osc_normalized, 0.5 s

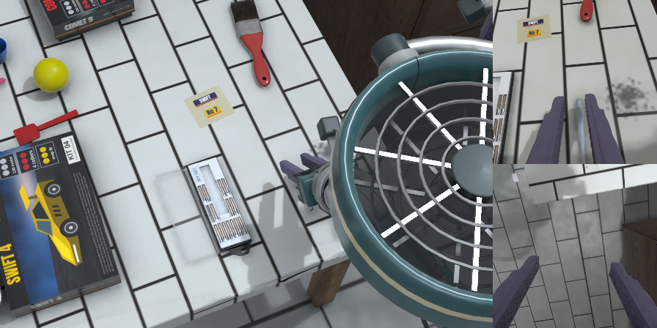R 348 0 225, 1 2 -100, 96 -26 0, 80. L 397 244 55, 67 0 -74, 0 -100 0, 22. Camera -54 560 1058, 42 -22 -88, -39 -92 4

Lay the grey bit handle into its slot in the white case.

[0.000, 0.000, 0.000, 0.000, 0.000, 0.000, -1.00, 0.005, -0.011, -0.029, 0.000, 0.000, 0.000, 0.44]
